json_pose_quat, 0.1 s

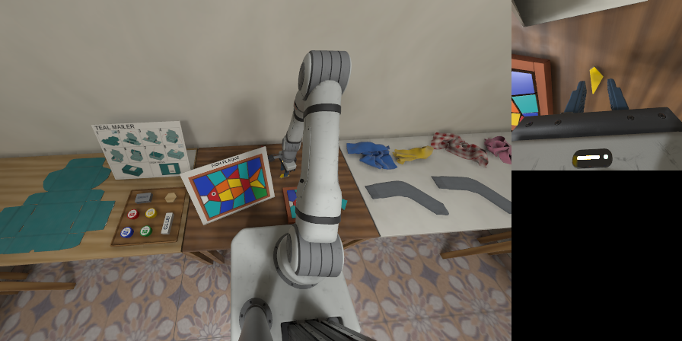R 499 -50 47, 0 0 -100, 97 24 0, 34. Base. Camera -5 144 820, 56 -4 -83, -8 -100 0
{"arm": {"position": [0.499, -0.050, 0.047], "rotation": [0.002, 0.617, 0.787, 0.001], "gripper": 0.034}, "base": [0.000, 0.000, 0.000]}

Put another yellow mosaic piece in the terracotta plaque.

{"arm": {"position": [0.500, -0.050, 0.040]}}
